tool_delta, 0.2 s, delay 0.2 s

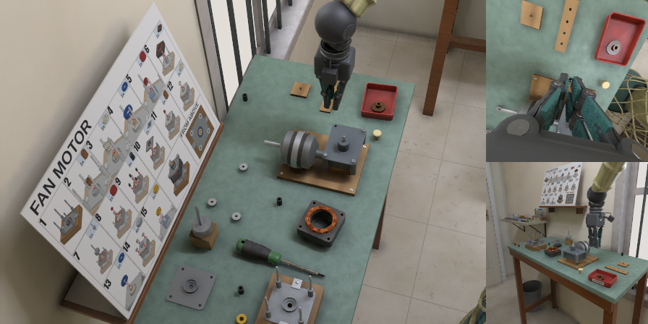R 103 1154 1020, 0 100 0, 94 0 -34, 8. Camera 1278, -8 80 59, 100 9 0

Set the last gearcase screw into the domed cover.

R439518496499499499497
